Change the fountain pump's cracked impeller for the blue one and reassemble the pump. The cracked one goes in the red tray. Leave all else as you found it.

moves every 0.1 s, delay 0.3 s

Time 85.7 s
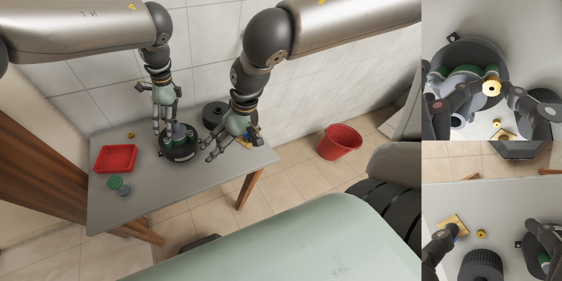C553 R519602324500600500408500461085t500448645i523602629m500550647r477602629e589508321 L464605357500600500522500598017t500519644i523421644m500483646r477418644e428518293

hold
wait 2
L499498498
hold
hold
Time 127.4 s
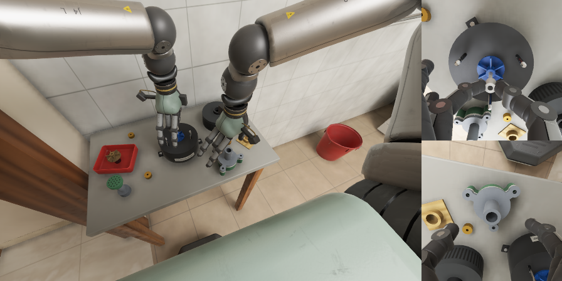C553 R515609329500600500420500440085t500448645i523603629m500550646r477602629e582507324 L469606347500600499518501598008t500512644i523423645m500486646r477422645e424513290

L499505499
L500504499
L500501499500500500500
hold
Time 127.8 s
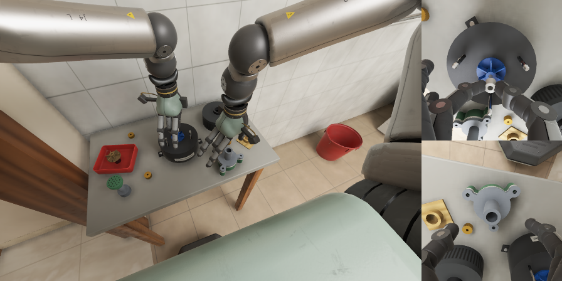C553 R515609329500600500420500440085t500448645i523603629m500550646r477602629e582507324 L469608347500600498518502598008t500512644i523423645m500486646r477422645e424514291

hold
R499504499 L500502499
R499510499 L500504499
R499520499 L499505499
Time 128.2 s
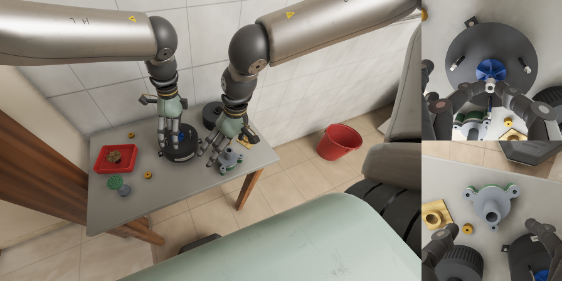C553 R515609329500600500420500440085t500448645i523603629m500550646r477602629e582507324 L469609347500600498518502598008t500512644i523423645m500486646r477422645e424515291

R499528498 L499504499t500488495m500521491
R499533498 L500503499t500496498m500507497
R499533498 Lt500501500m500500501
R500529498e497527513 Lm500499500
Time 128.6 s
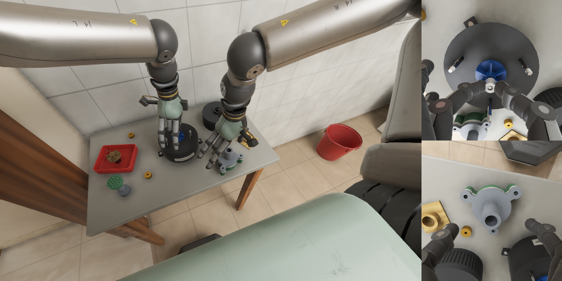C553 R515614330500600500420500440085t500448645i523603629m500550646r477602629e581510326 L469611347500600498518502598008t500512644i523423645m500486646r477422645e424516292

R499521499500500501500t500503500m500498500 Lt500501500
R499512499t500507500m500495500 Lt500501500m500500499
R500505499t500506500 Lt500504500i500498499m500498499r500498499
Rt500504500m500495500 Lt500509500i500491495m500494500r500491495
